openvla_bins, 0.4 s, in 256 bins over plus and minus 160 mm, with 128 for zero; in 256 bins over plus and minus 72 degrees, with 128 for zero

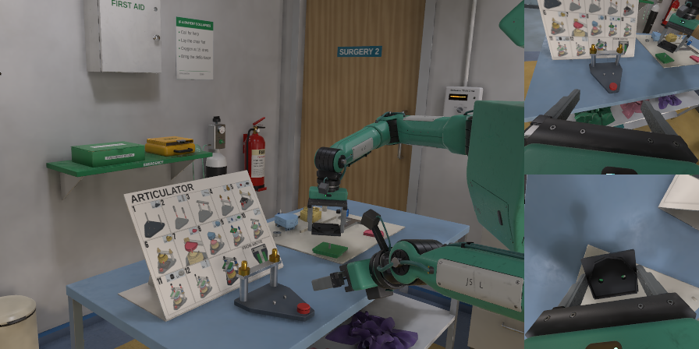R 193 160 1412, -3 98 21, -99 -5 11, 85. L 158 204 912, -43 32 84, 88 -7 47, 110. Base. Camera 540, 3 -98 -21

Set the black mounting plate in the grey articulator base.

97 124 57 129 102 123 175 128 128 128 128 128 128 255 128 128 128
